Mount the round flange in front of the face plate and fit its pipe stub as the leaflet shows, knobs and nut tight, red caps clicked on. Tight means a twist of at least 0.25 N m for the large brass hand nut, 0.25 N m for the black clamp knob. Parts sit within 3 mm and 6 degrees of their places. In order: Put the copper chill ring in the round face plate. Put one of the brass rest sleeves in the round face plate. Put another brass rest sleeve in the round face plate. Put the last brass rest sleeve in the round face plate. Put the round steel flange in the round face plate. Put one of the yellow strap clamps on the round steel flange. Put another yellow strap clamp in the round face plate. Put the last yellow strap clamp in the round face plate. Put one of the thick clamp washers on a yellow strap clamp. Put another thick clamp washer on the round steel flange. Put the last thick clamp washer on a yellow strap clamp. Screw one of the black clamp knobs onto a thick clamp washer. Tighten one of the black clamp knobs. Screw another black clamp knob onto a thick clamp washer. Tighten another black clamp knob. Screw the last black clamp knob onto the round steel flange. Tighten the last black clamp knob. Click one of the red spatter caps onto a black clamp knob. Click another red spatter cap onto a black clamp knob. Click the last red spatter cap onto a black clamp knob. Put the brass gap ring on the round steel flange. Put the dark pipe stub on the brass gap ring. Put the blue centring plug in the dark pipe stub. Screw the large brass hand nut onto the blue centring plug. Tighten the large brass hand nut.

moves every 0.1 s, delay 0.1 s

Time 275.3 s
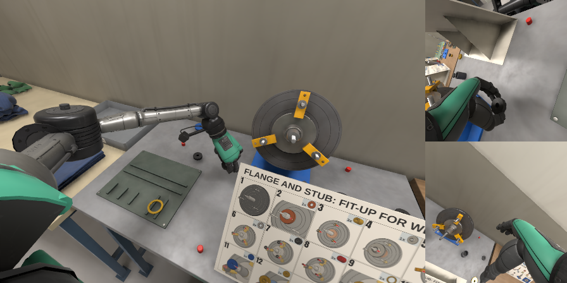C540 R584492317500600500542500591096t515488623i521606624m504606625r487607622l472604602e606497236 L511622364510593536441477578033t515478624i524431626m507430625r490459557l478459552e429553321 E526539

L504476496517500493500e475488492
L510474489517501492500t502480495r499499499e478488492
L516472482516501491500
L520472476516501491500
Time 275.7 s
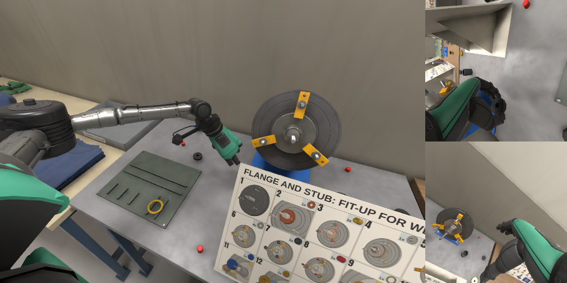C540 R584493317500600500543500591096t515488623i521606624m504606625r487607622l472604602e606497236 L514610364521578560438463570033t515478624i524431626m507430625r490458556l478458551e417548317 E526539

L523471472516502491500
L525471471515502491500
L526473474515501491500
L527476479514501491500
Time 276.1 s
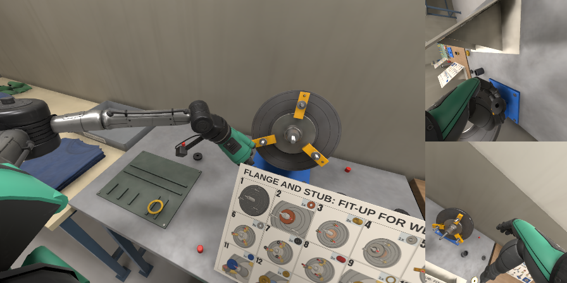C540 R584493317500600500543500590096t515488623i521606624m504606625r487607622l472604602e606497236 L522599355530561573435457563033t515478624i524431626m507430625r490458556l478458551e414547316 E526539

L525482487512502493500
L520489496509501495500
L513497503505500497500
L507502507
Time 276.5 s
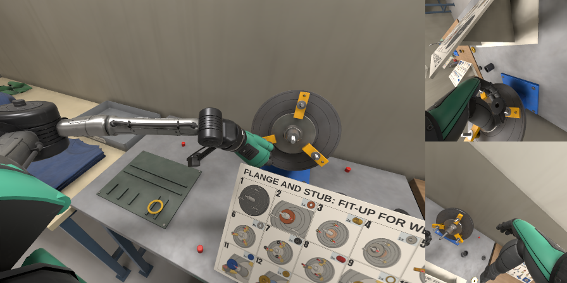C540 R584493317500600500543500590096t515488623i521606624m504606625r487607622l472604602e606497236 L533590350537544582431454555033t515478624i524431626m507430625r490458556l478458551e418550317 E526539

L503503506501501499500
L501502503
hold
hold
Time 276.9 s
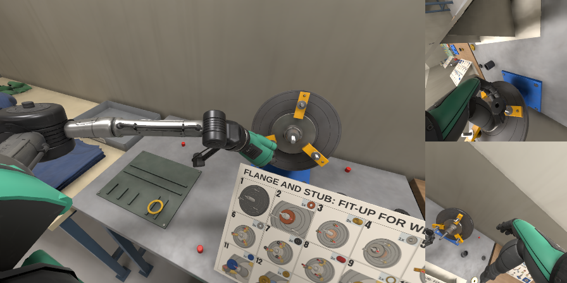C540 R584493317500600500543500591096t515488623i521606624m504606625r487607622l472604602e606497236 L535591352538542582431454555033t515478624i524431626m507430625r490458556l478458551e419550318 E526539

hold
L501500502501500500500
L501501505502501499500
L502502506
L502502505
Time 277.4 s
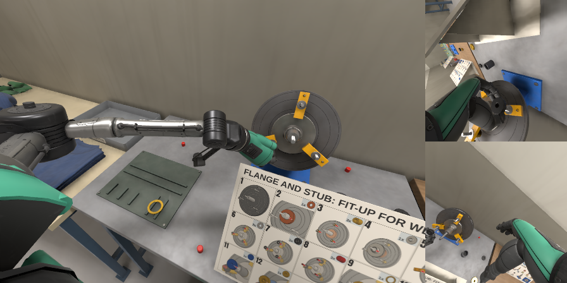C540 R584493317500600500543500591096t515488623i521606624m504606625r487607622l472604602e606497236 L535592353539540583431453555033t515478624i524431626m507430625r490458556l478458551e419551318 E526539

L502502504t503480495m499510497r500499500
L502502504
L501501503
L501500502
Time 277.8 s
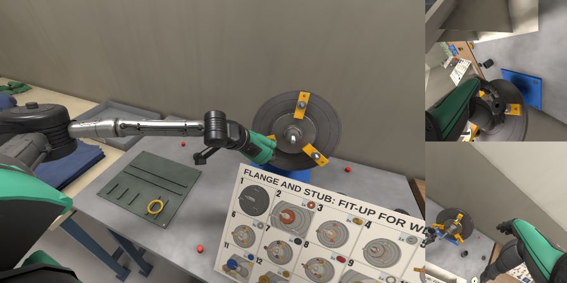C540 R584493317500600500543500591096t515488623i521606624m504606625r487607622l472604602e606497236 L536593355539540583431454555033t516478624i524431626m506430625r490457556l478458551e420551318 E526539

L500500501
hold
hold
hold
L502502505
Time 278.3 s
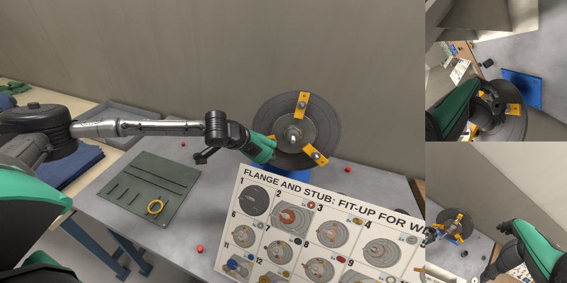C540 R584493317500600500543500591096t515488623i521606624m504606625r487607622l472604602e606497236 L536593355539540583431454555033t516478624i524431626m506430625r490457556l478458551e420551318 E526539

L504504509t501481495m500509497
L505505510
L504504508
L503503506
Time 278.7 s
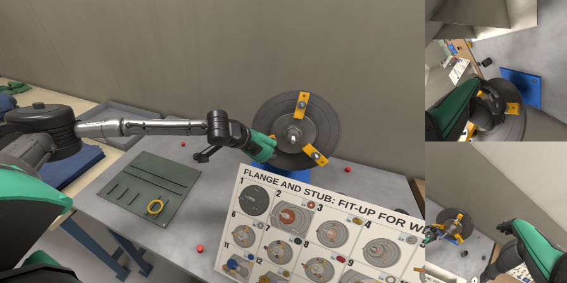C540 R584493317500600500543500591096t515488623i521606624m504606625r487607622l472604602e606497236 L538594359539540583431454555033t516478624i524431626m506430625r490457556l478458551e423552319 E526539

L502502505502501503500
L501501503508508517500t501482496i499510497
L500501502515516534500t501479495i499511497e528476515
L500500502518520543500t502477494i499512497m500511497
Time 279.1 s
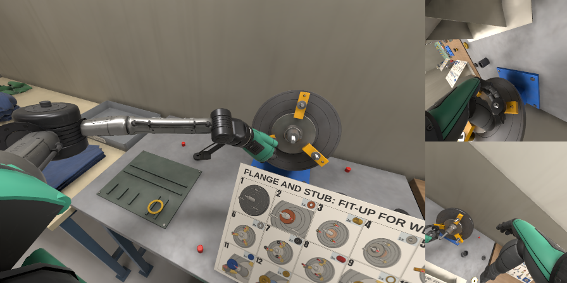C540 R584493317500600500543500591096t515488623i521606624m504606625r487607622l472604602e606497237 L539595360539540583443439556033t515478624i524431625m506431625r490457556l478458551e429547323 E526539

L500500502519521544500t502474492i498513496m500512496
L500500501519521544500
L500499501520522544500i498513497
L500499501520522544500t502474493m500511496e549478503
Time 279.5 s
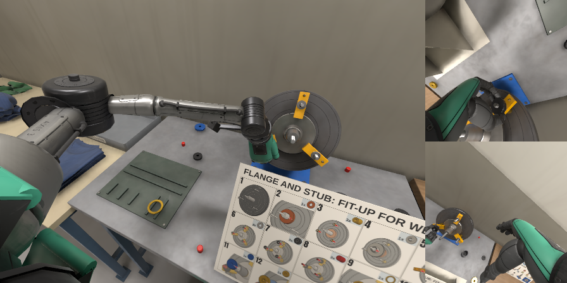C540 R584493317500600500543500590096t515488623i521606624m504606625r487607622l472604602e606497236 L539595360539541583500411545032t516478624i524432625m506431625r490457556l478458551e442540326 E526539

L500499501520522544500
L501499501520521544500
L501499501519520541500
L501499500513513527500
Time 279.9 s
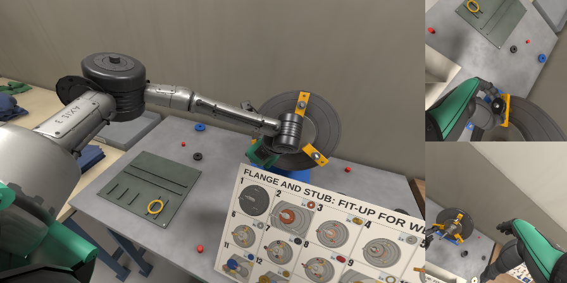C540 R584493317500600500543500590096t515488623i521606624m504606625r487607622l472604602e606497236 L539595360539542582563423509032t516478624i524431625m506431625r490457556l478458551e460532326 E526539

hold
L500499501
hold
Lt501481495i499510497m499509497
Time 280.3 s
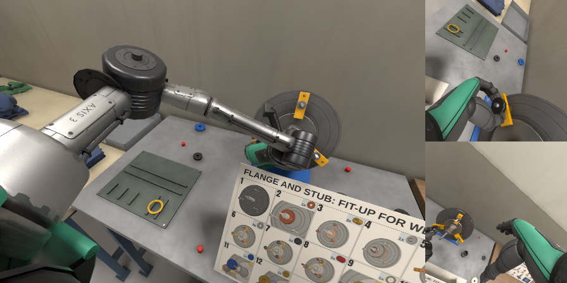C540 R584493317500600500543500591096t515488623i521606624m504606625r487607622l472604602e606497236 L539595360538542583580440494032t516478624i524431626m506431625r490457556l478458551e467531325 E526539

Lt500493499i500503499m500503499
L501500500499499498500t500501500i500499500m501500500
L500500500496496493500t501501500i500499500m501499500
L500500501493493486500t501502500i500499500m500499500
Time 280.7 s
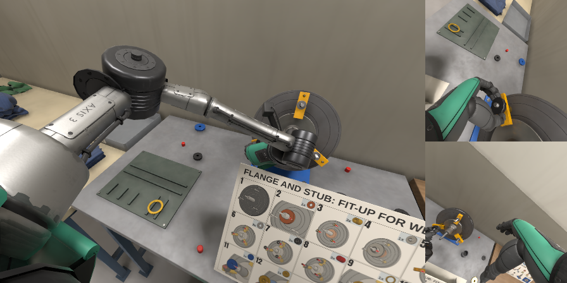C540 R584493317500600500543500591096t515488623i521606624m504606625r487607622l472604602e606497236 L539595360538542583577437497036t515480624i524429626m507429625r490457556l478458551e466531325 E526539

L500500501488487475500t501502500i500498500m500498500
L500500500484482465500t500505500i500493500m499495500r500501501l500501501e466510505
L499500499481480461500t499505500i500492500m499492500r500502504l500500503
L499501500480479460500i500495500m500495500l500501504
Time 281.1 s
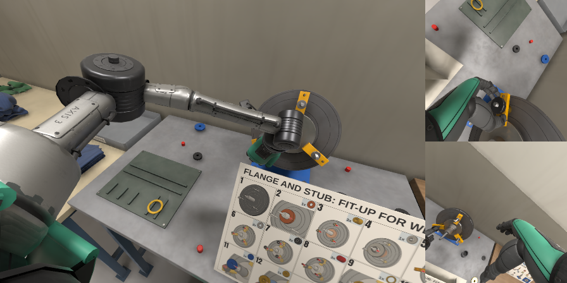C540 R584492316500600500543500591096t515488623i521606624m504606625r487607622l472604602e606497236 L539594360537542583547414523044t516483624i524424626m506425625r490458557l478459552e458533327 E526539

L499499500481479459500m500498500r500501507l501503504
L499500500481479459500l501502504e457516494
L499501499481479460500r500500504l501501504
L500500499481479460500r500500502l500500502
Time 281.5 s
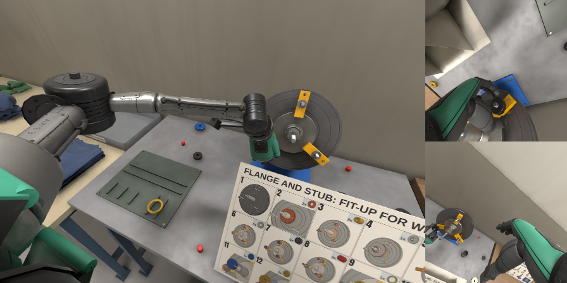C540 R584492317500600500542500591096t515488623i521606624m504606625r487607622l472604602e606497236 L539595360537544582475420554050t515485624i524421626m506421625r490460565l479461558e436542325 E526539

L499502499481478460500l500500502
L500501500481478459500r500500501
L500501499481478459500
L500501498483480462500
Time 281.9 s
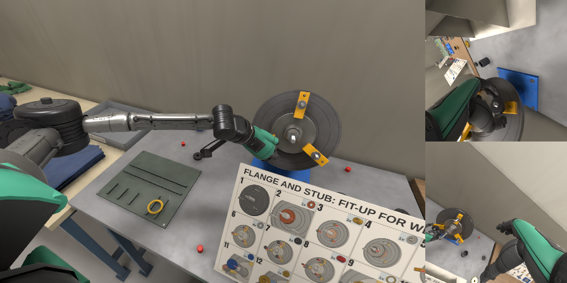C540 R584493317500600500543500591096t515488623i521606624m504606625r487607622l472604602e606497236 L539595360536545582422466553050t515486624i524421626m506421625r490460566l478461560e422553318 E526539

L500501498489488476500
hold
L500499499500499498500
L500500500
